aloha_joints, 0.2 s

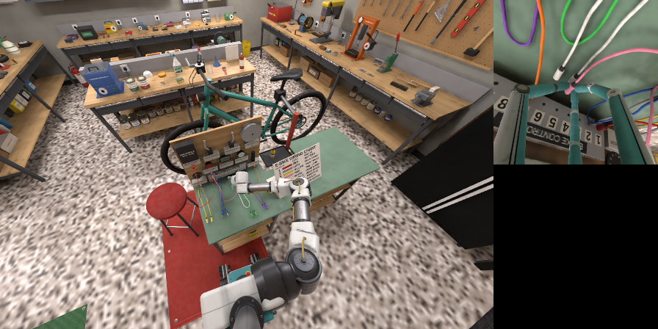R joints 69 35 -105 90 45 -44 -25, 681 -106 28, 45 18 -87, -23 97 8, 5, tips 0 -19 198, 3 1 199, -5 0 199. Torso joints 487. Base. Camera 13 -29 1167, 57 -17 -80, -30 -95 -1
[1.206, 0.612, -1.827, 1.564, 0.794, -0.776, -0.442, 0.03, 0.000, -0.019, 0.198, 0.003, 0.001, 0.199, -0.005, 0.000, 0.199, 0.487, 0.000, 0.000, 0.000]

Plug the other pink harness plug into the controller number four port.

[1.206, 0.614, -1.826, 1.565, 0.795, -0.775, -0.443, 0.08, 0.000, -0.011, 0.195, -0.012, -0.007, 0.192, 0.012, -0.007, 0.192, 0.487, 0.000, 0.000, 0.000]
